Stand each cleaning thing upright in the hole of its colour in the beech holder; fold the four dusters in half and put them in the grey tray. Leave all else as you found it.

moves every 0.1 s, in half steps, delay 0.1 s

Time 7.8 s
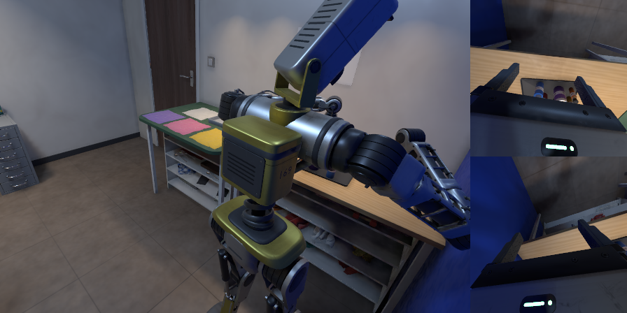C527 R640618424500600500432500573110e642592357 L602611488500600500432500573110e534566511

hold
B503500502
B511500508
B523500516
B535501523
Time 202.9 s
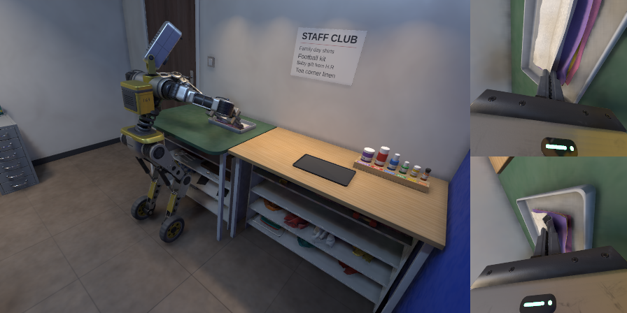C527 R516648664546570555455572447003e492590565 L477648698546569555456572447003e395583703

L498504496
hold
hold
hold
R500500500501500498521 L500500500500500500522
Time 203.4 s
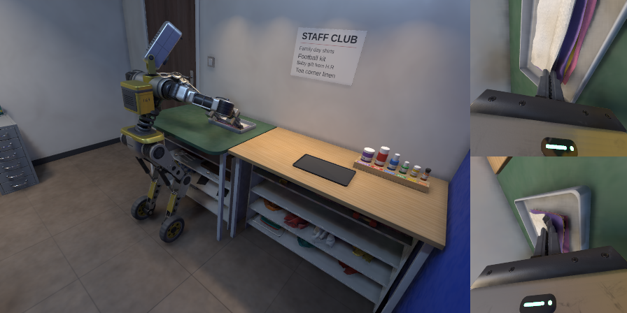C527 R516649664546570555455572447003e492590565 L477649697546569555456572447003e396583703

hold
R499498497 L498498499
hold
hold
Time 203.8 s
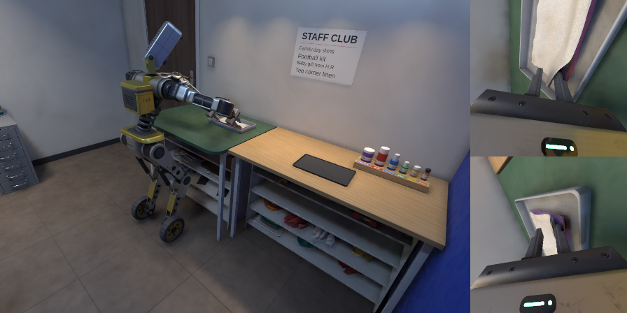C527 R516648664547569555455572447024e492590564 L477649697546569555456572447025e395583703

R498498499 L498498499
R497496498 L498494496
R495490494 L494490491
R491486489 L491486489
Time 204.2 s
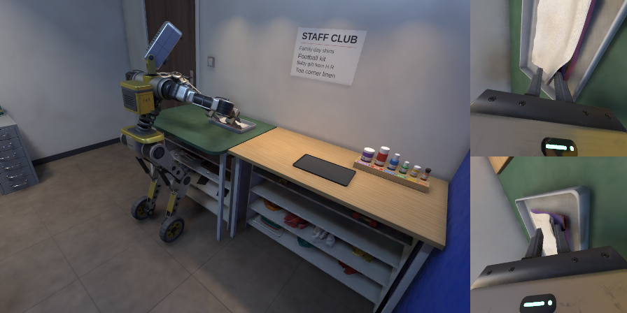C527 R515648663547569555455572447024e491590564 L476648696546569555456572447025e395582703

R489482485 L489484488
R487480484 L487480484
R485478483 L484476482
R483474479 L482474480
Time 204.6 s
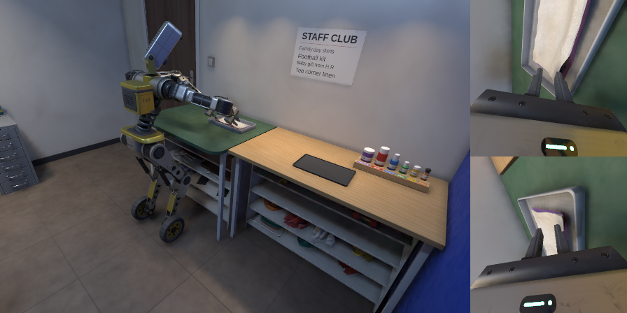C527 R513644660547569555455572447024e490587560 L474644693546569555456572447025e395579704

R483472479 L483474479
R482474480 L484474477
R487480484 L485480483
R492486487 L491486489
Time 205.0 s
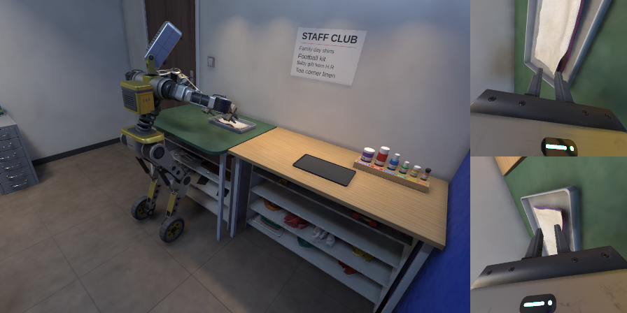C527 R509638656547569555455572447024e487584555 L470638689546569555456572447025e394575705

R495492494 L496492495
hold
hold
R500498500499500502511 L498498499500500500510
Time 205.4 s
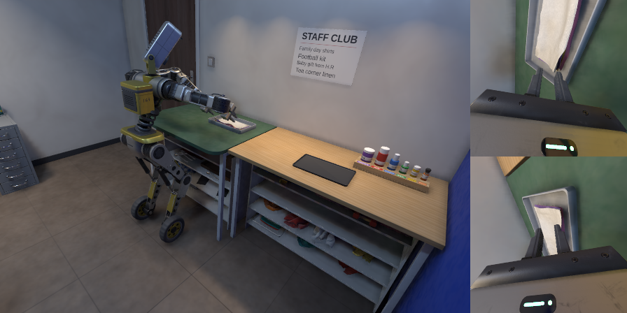C527 R508636654547569555455572447024e487583554 L469637688546569555456572447025e394575705

R497492493495500504500 L489492495495500504500
R493484486490500508525 L476484489490500508527
R487474479484500513500 L465474484484500513500
R484466474479498517518 L457466478482500516518
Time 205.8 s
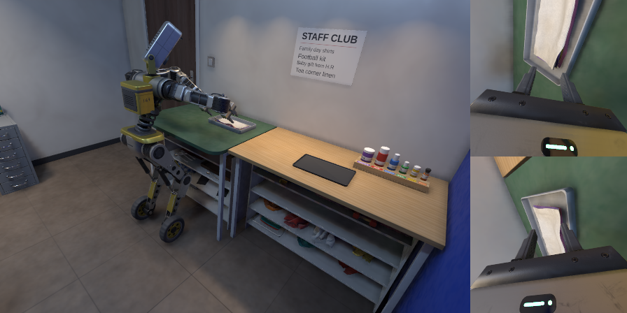C527 R507634652544574551452567444053e486582553 L465634686543574551453567443053e392572707

R483462472478498519500 L454462476479500517500
R484462470479500517519 L454464476478500519519
R484464470479500517500 L454464476479500520500
R483464472479500520514 L454464478480500518513
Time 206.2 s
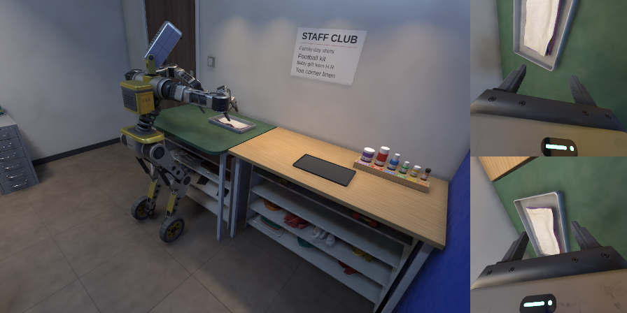C527 R503626646533586538445551434090e486580553 L455626681533586538445550434090e387568712

R484466474480500518500 L459466479482500516500
R486472478484500513506 L464470482484500513507
R490480483486500510500 L473478486488500511500
R493484488490500508500 L481486489490500508500
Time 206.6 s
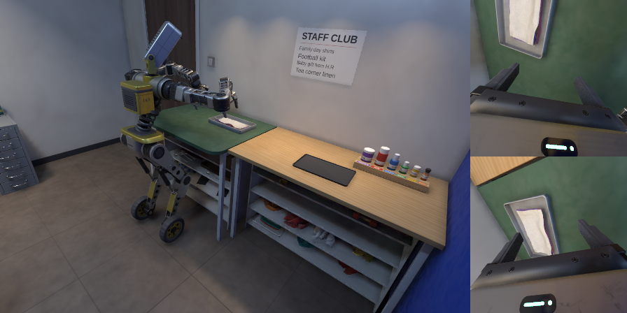C527 R500619641522594526440534428110e488580555 L446619676523594527440535428110e384566714

R497492493 L492492494
hold
L500500500
hold
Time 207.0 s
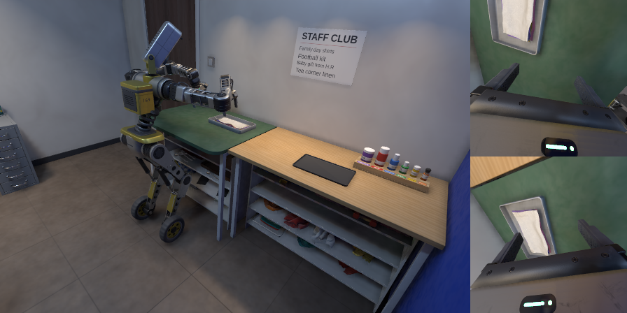C527 R499617639519595523439530427110e488580556 L445617675520595523439531427110e383566715

hold
hold
hold
hold
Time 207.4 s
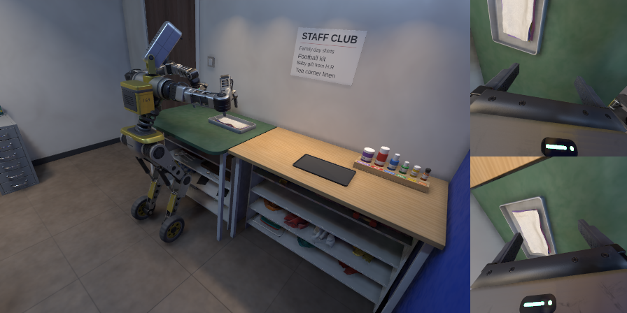C527 R499617639519595523439530427110e488580556 L444617675520595524439531427110e383566715

hold
hold
hold
hold
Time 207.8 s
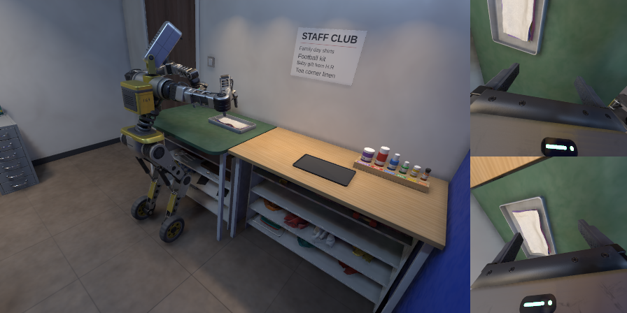C527 R499617639520595523439530427110e488580556 L444617675520595524439531427110e383566715

done
